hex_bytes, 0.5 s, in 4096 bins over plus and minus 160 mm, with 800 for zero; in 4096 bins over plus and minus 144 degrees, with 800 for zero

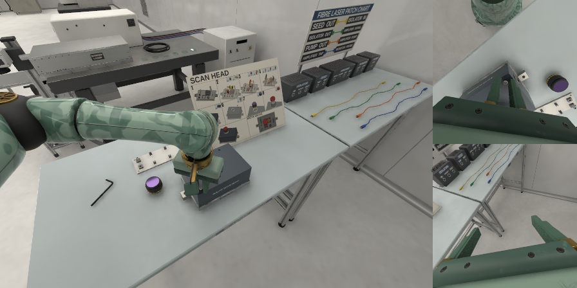R 590 344 248, 31 65 70, 92 0 -40, 110. L -43 432 279, 0 100 3, -96 -1 29, 18. Base. Camera 532, 0 69 72, 100 0 0

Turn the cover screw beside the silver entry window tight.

80080080080080080000D8007FE7FA7FC80768DFFF800800800
